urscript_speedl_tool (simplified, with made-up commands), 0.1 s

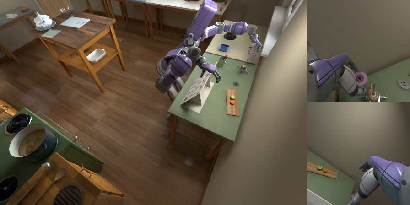R 327 736 718, 15 98 -9, 85 -17 -50, 96, tips 15 -12 123, 21 106 124, 4 106 125, -13 107 122. L 897 943 1214, -25 90 -36, -82 0 57, 25, tips 15 -18 124, 15 -74 126, 6 -44 67, -10 -41 60. Base. Camera 1119, -7 81 58, 100 8 0

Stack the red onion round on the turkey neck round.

right: speedl(in_tool([0.000, 0.000, 0.000, 0.00, 0.00, 0.00]), a=5)
right: rq_move(0)
right: set_thumb([0.000, 0.000, 0.000])
right: set_index([0.000, 0.000, 0.000])
right: set_middle([0.000, 0.000, 0.000])
right: set_ring([0.000, 0.000, 0.000])
left: speedl(in_tool([0.076, 0.029, 0.049, 0.00, 0.00, 0.00]), a=5)
left: rq_move(227)
left: set_thumb([0.000, 0.000, 0.000])
left: set_index([0.000, 0.000, 0.000])
left: set_middle([0.000, 0.000, 0.000])
left: set_ring([0.000, 0.000, 0.000])
set_base([0.000, 0.000, 0.00])
